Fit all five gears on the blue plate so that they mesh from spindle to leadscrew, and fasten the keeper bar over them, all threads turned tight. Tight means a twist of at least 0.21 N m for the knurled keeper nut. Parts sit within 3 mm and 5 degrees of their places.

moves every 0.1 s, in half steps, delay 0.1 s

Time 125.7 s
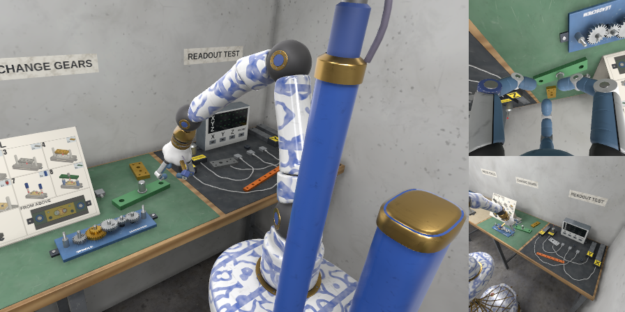C528 R461640482473591532405469507037t500474633i523513633m477513633e533534426

R606496578506522499500
R606498578504522498500
R608498580502524497500
R605502580501524496500
R605506580498522496500
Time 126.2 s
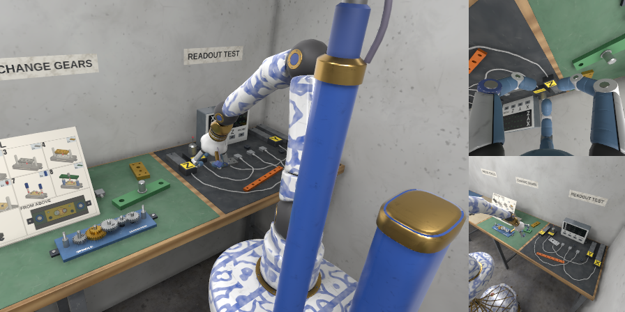C528 R489638503479589540409467525037t500474633i523513633m477513633e542533426

R606512578492522497500e544524545
R608516580487522494500e550534557
R605524580479522494500
R601530582472522496500
R599538581465520496500
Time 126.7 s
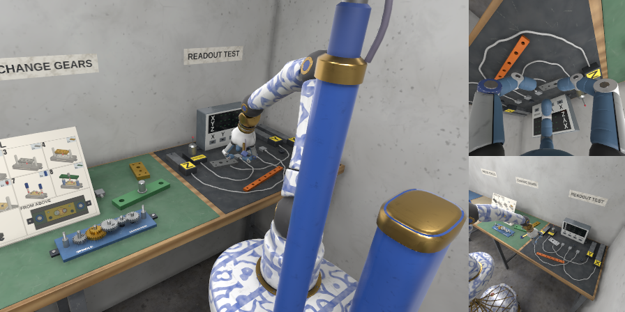C528 R517642523490593534414475545037t500474633i523513633m477513633e554541439

R598546579459520493500
R588560572461518492500
R576570562466516491500
R546572536481510492500
R516564515
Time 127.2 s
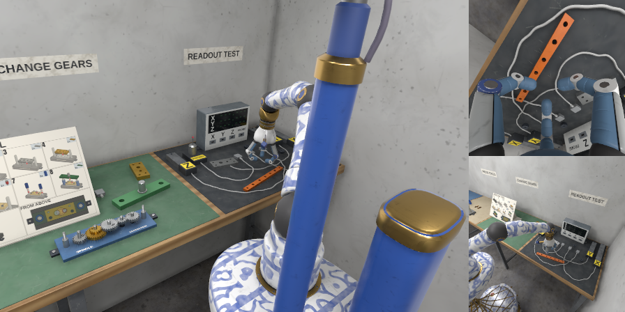C528 R542656541498600502423498564037t500474633i523513632m477513633e559569464

R500536503
R497512500
hold
hold
hold
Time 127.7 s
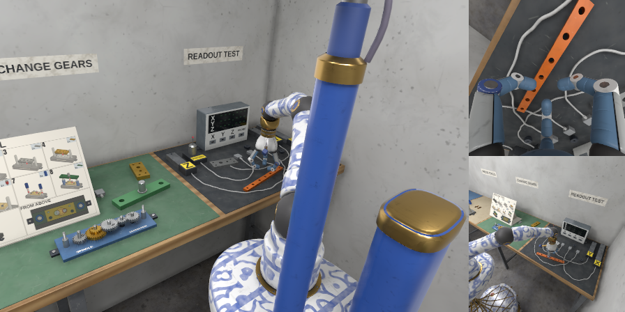C528 R544665543500600499424501565037t500474633i523513632m477513633e558575468

hold
hold
R501522498t500495500i505503500m495503500
R504544498
R503552500t500495500
R503548500i502501500
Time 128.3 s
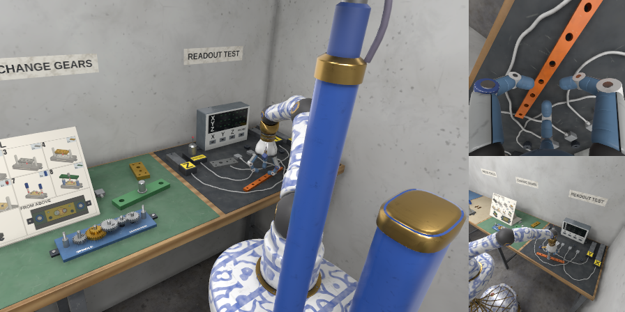C528 R544671543500600499424501565045t500469633i526515633m473515633e558577469

R501542498
R500536500
R500520500
R500510500
R500510500m500501501
